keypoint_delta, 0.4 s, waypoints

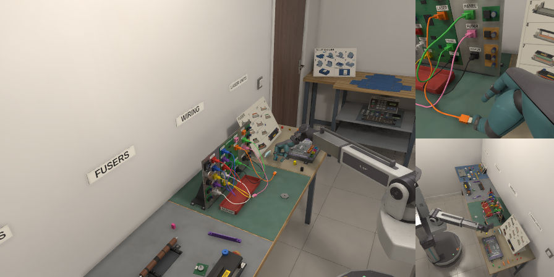R 357 1034 1617, -33 77 -55, -86 0 51, 11, tips 15 26 122, 15 69 123, 7 36 87, -8 31 78, -19 33 71. Base. Camera 1964, -3 47 88, 100 6 0

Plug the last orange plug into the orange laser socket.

R460527431535537552528537557t500500500i500500500m500500500r500500499l500500500 B500500500
